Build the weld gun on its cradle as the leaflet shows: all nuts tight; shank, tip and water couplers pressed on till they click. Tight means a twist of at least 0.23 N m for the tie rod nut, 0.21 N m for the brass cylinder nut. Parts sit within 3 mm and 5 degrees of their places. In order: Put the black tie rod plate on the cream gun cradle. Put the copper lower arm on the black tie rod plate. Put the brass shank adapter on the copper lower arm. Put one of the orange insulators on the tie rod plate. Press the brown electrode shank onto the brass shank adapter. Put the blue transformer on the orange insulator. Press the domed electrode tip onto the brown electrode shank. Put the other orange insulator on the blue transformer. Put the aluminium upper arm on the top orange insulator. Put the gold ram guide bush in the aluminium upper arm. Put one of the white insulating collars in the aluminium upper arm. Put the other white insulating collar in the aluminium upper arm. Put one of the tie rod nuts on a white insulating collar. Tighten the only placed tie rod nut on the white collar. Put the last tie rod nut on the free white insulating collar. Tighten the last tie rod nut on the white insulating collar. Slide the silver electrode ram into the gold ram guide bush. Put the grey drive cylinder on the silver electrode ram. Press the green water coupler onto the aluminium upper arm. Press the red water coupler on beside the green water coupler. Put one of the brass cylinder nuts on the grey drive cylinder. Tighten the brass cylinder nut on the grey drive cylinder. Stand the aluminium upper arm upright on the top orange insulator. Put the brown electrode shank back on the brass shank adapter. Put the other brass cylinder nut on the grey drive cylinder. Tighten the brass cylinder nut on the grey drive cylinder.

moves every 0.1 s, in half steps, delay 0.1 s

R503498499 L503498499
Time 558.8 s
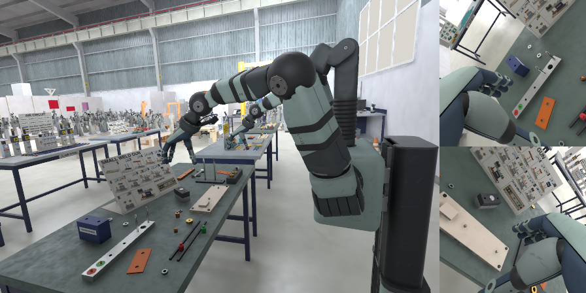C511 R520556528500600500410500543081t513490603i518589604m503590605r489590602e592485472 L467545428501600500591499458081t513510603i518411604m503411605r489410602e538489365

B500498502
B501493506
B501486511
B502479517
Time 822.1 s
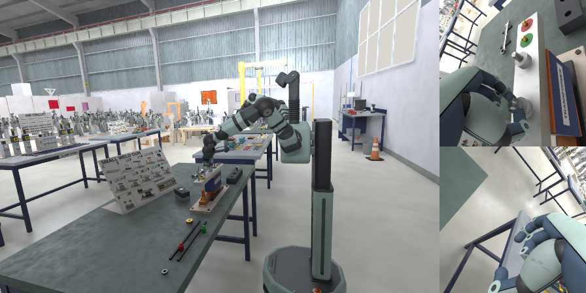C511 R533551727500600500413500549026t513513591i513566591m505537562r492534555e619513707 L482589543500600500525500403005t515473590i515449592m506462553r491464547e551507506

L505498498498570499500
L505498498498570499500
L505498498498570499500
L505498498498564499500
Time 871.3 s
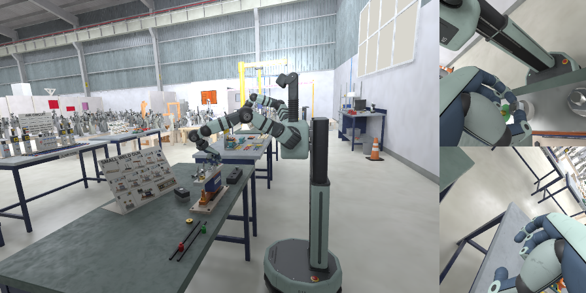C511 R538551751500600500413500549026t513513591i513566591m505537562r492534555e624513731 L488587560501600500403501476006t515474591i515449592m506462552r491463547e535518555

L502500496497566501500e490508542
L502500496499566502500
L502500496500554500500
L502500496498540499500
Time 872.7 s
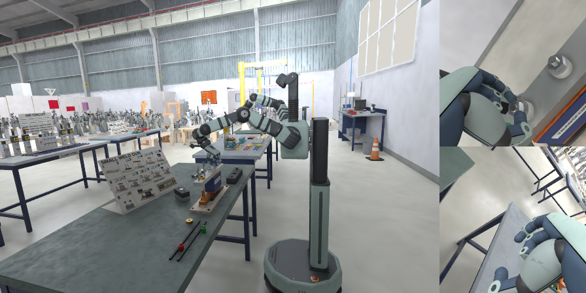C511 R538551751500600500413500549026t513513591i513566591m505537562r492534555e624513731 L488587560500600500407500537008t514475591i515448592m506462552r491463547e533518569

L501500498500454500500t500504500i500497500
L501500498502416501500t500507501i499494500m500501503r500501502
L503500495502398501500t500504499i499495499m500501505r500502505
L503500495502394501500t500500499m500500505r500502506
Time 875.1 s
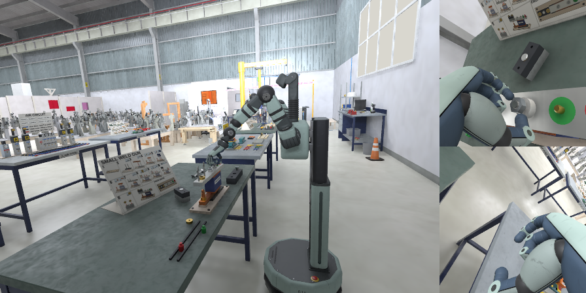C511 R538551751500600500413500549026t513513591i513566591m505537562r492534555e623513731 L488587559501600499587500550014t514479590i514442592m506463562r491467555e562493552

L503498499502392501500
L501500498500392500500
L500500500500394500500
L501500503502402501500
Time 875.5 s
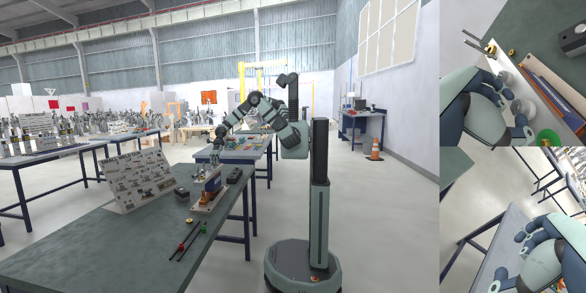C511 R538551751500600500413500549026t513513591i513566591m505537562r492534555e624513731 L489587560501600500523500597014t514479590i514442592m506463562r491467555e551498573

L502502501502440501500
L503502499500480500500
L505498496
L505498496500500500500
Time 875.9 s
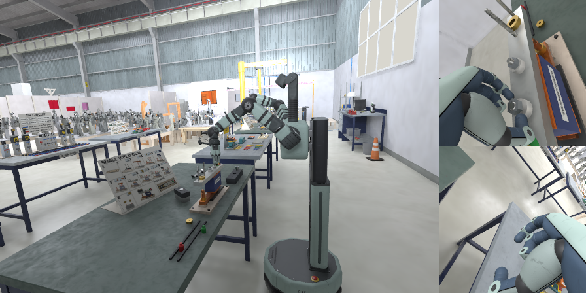C511 R538551751500600500413500549026t513513591i513566591m505537562r492534555e624513731 L488588560500600500486500599014t514479590i514442592m506463562r491467555e544505581

Lt500499500i500502500
L502500496500498500500t501495500i501505500
L503500495500496500500
Lt500496500i500505500
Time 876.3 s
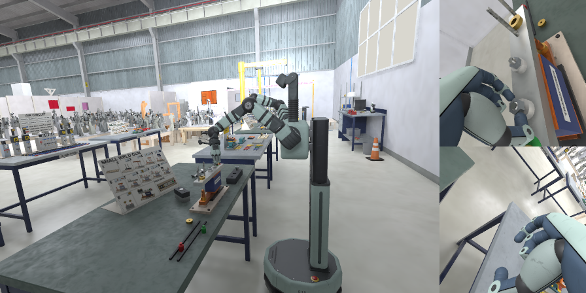C511 R538551751500600500413500549026t513513591i513566591m505537562r492534555e624513731 L489587560500600500485500599010t515477590i515445592m506463562r491467555e544506581

L504500497500500500500i500505500
Lt499503500i500505500
Lt500500499i501502499
Lt500494497i501506496m500500498r500499498
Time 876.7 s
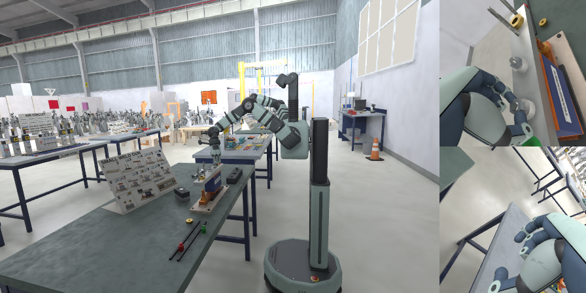C511 R538551751500600500413500549026t513513591i513566591m505537562r492534555e624513731 L489587560500600499485501599008t514477591i515449592m506463562r491467555e544506581

Lt501488495i502510493m500500497r500500497
Li502511494
Lt502487495i503513494m500500497r500500498
Lr500500498
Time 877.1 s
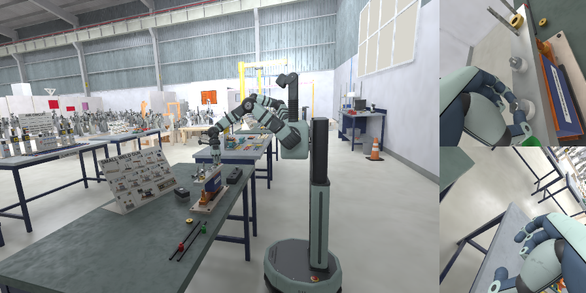C511 R538551751500600500413500549026t513513591i513566591m505537562r492534555e624513731 L489588560500600499485501599006t514475590i515450591m506463560r491466553e544506581

L501500498500502500500i503513493m500500497r500500498
L501500498500514500500r500500498
L501500498500528500500
L502500496500542500500m500500498r500499498
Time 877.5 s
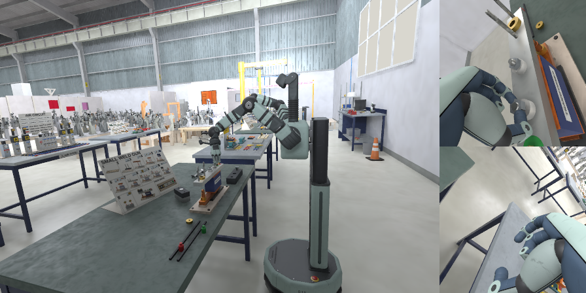C511 R538551751500600500413500549026t513513591i513566591m505537562r492534555e624513731 L489587560500600499492501600006t515475591i515450592m506463556r491466550e544505580

L502500496500554500500
L502500496500568500500
L502500496500578500500t500488494m500499498r500499498
L502500496500584500500
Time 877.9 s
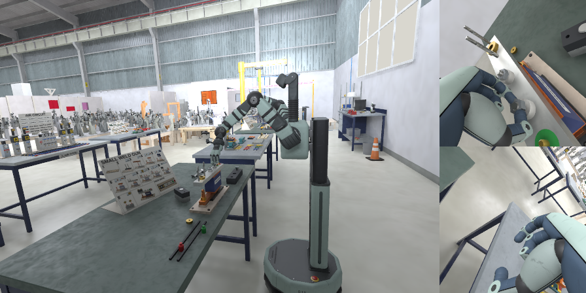C511 R538551751500600500413500549026t513513591i513566591m505537562r492534555e624513731 L489587560500600499537501593006t516475591i515450592m506463555r491465548e551498574

L502500496501584498500e535478428
L501500498501584498500
L503500499500584500500
L503500499500584500500
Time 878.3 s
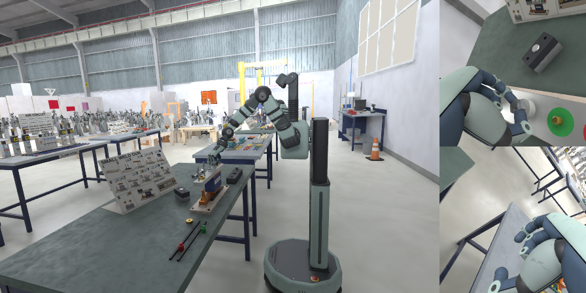C511 R538551750500600500413500549026t513513591i513566591m505537562r492534555e624513731 L488587559501600500585500553006t515475591i515450592m506462553r491464547e559493559

L503500499500584500500
L503500499500584500500
L505500498500584500500
L505500498500584500500
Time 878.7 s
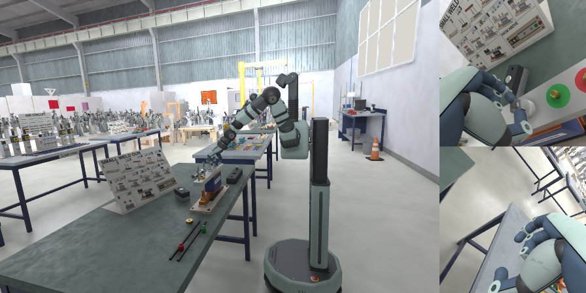C511 R538551750500600500413500549026t513513591i513566591m505537562r492534555e624513731 L488587559500600500600500493006t515475591i515449592m506462553r491464547e566495539

L505500498500586500500
L505500498500586500500
L505500498498584499500
L505500498498584499500
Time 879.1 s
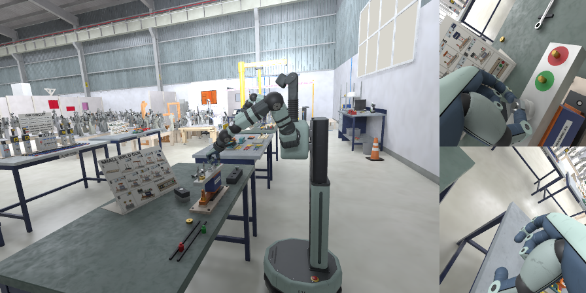C511 R538551750500600500413500549026t513513591i513566591m505537562r492534555e624513731 L487587560500600500576500435006t515474591i515449592m506462553r491464547e567502528

L505500498498584499500
L506500497498586499500
L506500497498586499500
L506502497498584499500
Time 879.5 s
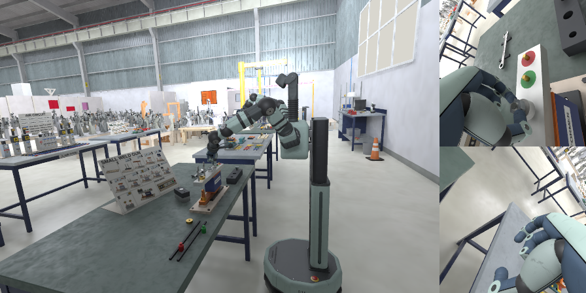C511 R538551751500600500413500549026t513513591i513566591m505537562r492534555e624513731 L487588560499600500523500403006t515474591i515449592m506462553r491464547e558508528

L506502497498584499500
L506502497499584497500
L505502496497586496500
L505502496496584498500
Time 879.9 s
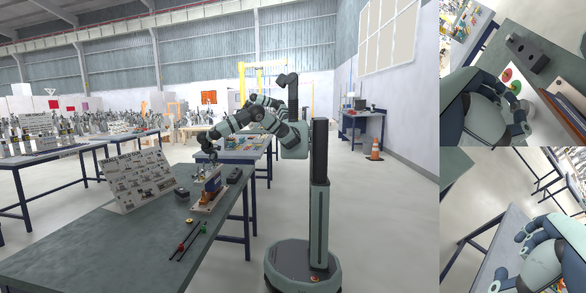C511 R538551751500600500413500549026t513513591i513566591m505537562r492534555e624513731 L488588561500600501461501408006t515474591i515449592m506462553r491464547e546515534

L505502496498584499500
L505502496498584499500e458530550
L503502495498584499500
L503502495498584499500
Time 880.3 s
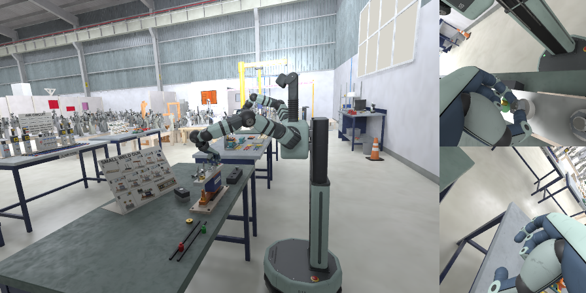C511 R538551751500600500413500549026t513513591i513566591m505537562r492534555e624513731 L488588561500600500413500450006t515474591i515449592m506462553r491464547e536522544

L503502495498584499500
L503502495497584501500e484502562
L502502496497580501500
L500502496498562499500
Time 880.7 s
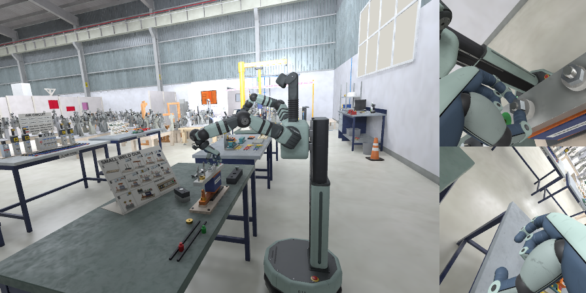C511 R538551751500600500413500549026t513513591i513566591m505537562r492534555e624513731 L489588561500600500401500511006t515474590i515449592m506462553r491464547e532524555

L500502496498544499500e495502536
L500500496498524499500
hold
hold
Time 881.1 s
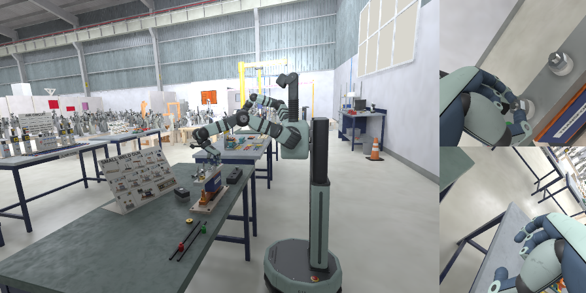C511 R538551751500600500413500549026t513513591i513566591m505537562r492534555e624513731 L489588561501600500408501538006t515474590i515449592m506462553r491464547e531523563

hold
L499502497499498502500t500494497i501507496
Lt501500500i500501500
L499500497500496500500t500501500i500499500
hold
Lt500502500i500499500
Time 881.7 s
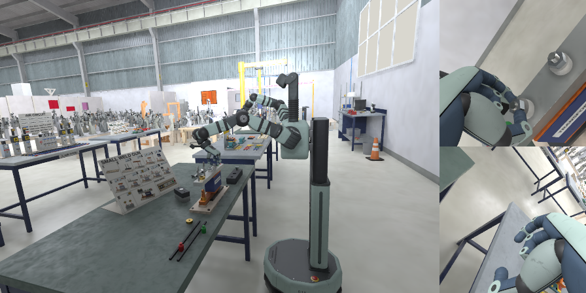C511 R538551751500600500413500549026t513513591i513566591m505537562r492534555e624513731 L488588561501600500407501538007t515475590i515448593m506462553r491464547e531523563

L502500496499490502500
L502500496499454502500t500505500i500496499
L501500498502414501500t499504500i499494499m500501504r500501504
L502500496502396501500t499502500m500500505
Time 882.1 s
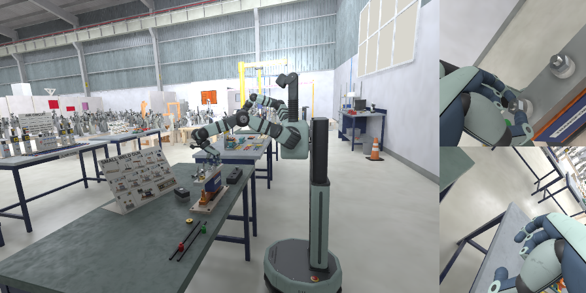C511 R538551751500600500413500549026t513513591i513566591m505537562r492534555e624513731 L488588561500600499403500523011t515478590i515446593m506462553r491464547e531523560

L503500495500392500500i500498499m500500505r500501505
L504498497502392501500m499500505r500501505
L503498499502394501500i500501500
L503496499502394501500m500501503
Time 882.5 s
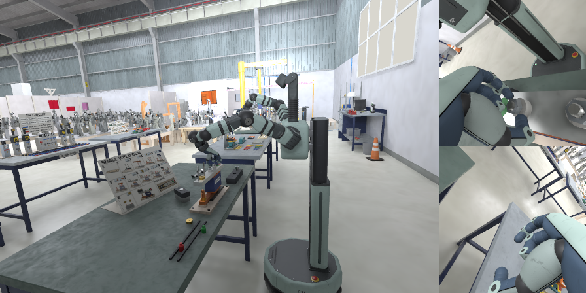C511 R538551750500600500413500549026t513513591i513566591m505537562r492534555e624513731 L488588560500600500416500445015t514480590i514441591m506463559r492466553e536521545

L503498499502394501500r500500501
L504498497502392501500m500500501r500500501
L502498496502392501500
L501498498502394501500e570472453
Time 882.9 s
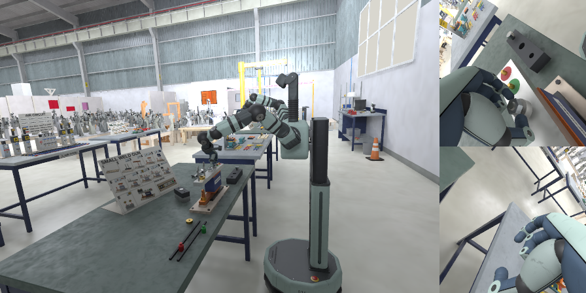C511 R538551750500600500413500549026t513513591i513566591m505537562r492534555e624513731 L488588560500600500482500402015t514480590i514442592m505464562r492466555e549513532

L501498498500394500500
L501498498500394500500
L503498499500394500500
L503496499500392500500e528458528
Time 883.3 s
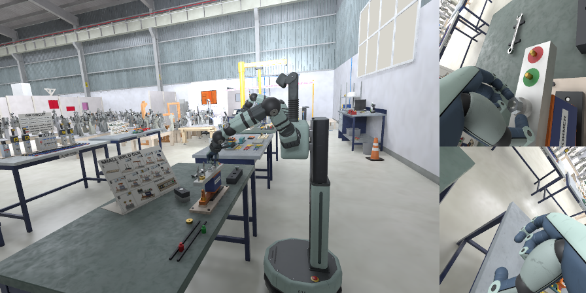C511 R538551750500600500413500549026t513513591i513566591m505537562r492534555e624513731 L488588559501600500559499419015t514480590i514442592m505463562r491466555e563507524

L501498498500392500500
L502498501499394502500
L502498501499392502500
L502498501502392501500
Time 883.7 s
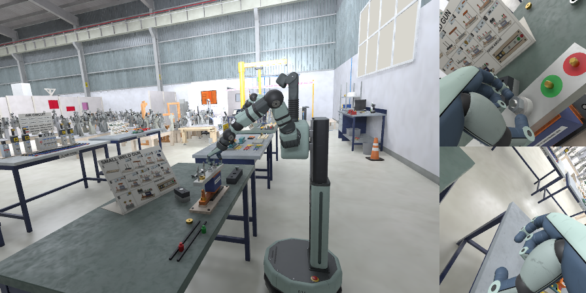C511 R538551750500600500413500549026t513513591i513566591m505537562r492534555e623513731 L488588559501600499599499487015t514480590i514442592m505463562r491466555e567498533

L502500501502392501500
L502500501500392500500
L502498501500392500500
L503498499500392500500
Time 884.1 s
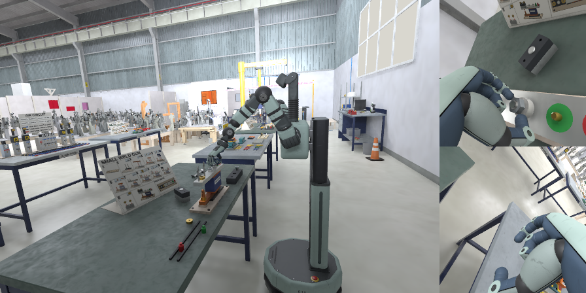C511 R538551751500600500413500549026t513513591i513566591m505537562r492534555e623513731 L489588559501600500578500563015t514480590i514442592m505463562r491466555e558493559

L503500499500392500500
L502500501502392501500
L502500501502400501500
L501500498500438500500
